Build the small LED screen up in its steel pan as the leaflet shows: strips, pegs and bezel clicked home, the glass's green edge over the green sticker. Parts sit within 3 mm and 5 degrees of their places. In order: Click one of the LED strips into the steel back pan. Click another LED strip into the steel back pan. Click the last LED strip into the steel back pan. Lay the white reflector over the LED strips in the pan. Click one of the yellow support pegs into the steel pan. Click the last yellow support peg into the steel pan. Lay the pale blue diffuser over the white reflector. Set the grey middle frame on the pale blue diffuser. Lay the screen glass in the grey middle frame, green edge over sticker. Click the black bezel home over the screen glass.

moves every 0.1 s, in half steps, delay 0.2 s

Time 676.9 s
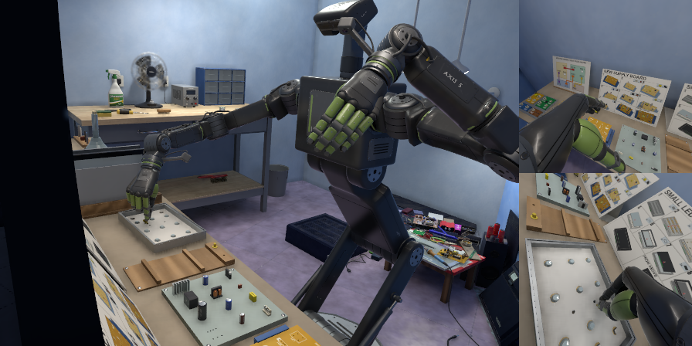C516 R422614520498600500481500402000t515541624i517552626m507544567r490542559l478540554e463560609 L529528420447584514524499597096t515512623i521394624m504394625r487393622l472396602e623532426

R485478505
R492488503t501505498m500500501r500500501l500500501
Rt500504498i500498499m500500502r500499502
Rm500500503r500499503l501499502
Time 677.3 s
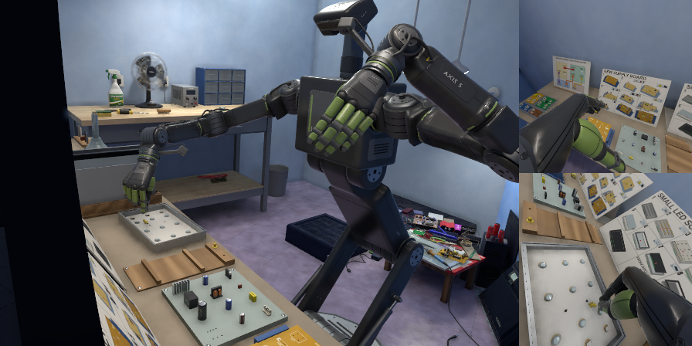C516 R419609521498600500481500402000t515541625i517551626m507544567r490542559l478540554e462558609 L529528420447584514524499597096t515512623i521394624m504394625r487393622l472396602e623532426

Rt500504499i500499500m500500503l501499502
Rt500504499i500501500m500500503r500500502l501499502
Ri501500500m500500503r500500502l500500502
Rt501506498i501497499m500500501r500500501l500500501
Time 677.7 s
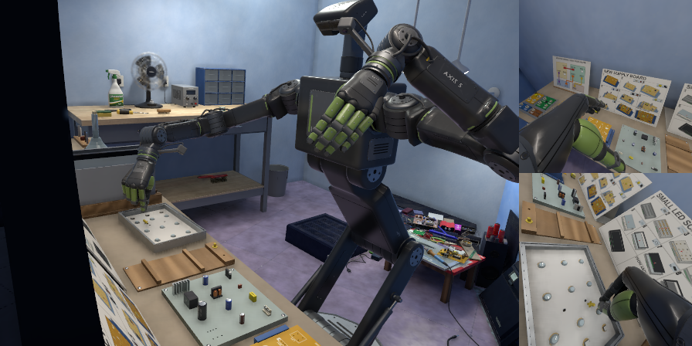C516 R419609521498600500481500402000t514540625i517551625m507544570r490541562l479539556e461558608 L529528420447584514524499597096t515512623i521394624m504394625r487393622l472396602e623532426

Rt500504499i500499500
hold
Rt500503499i500501500r500500501
R501500503498492499500t501499499i500503500m500500501l500500501
R501504503499482497500t501493500i499509501m500500502r500500502
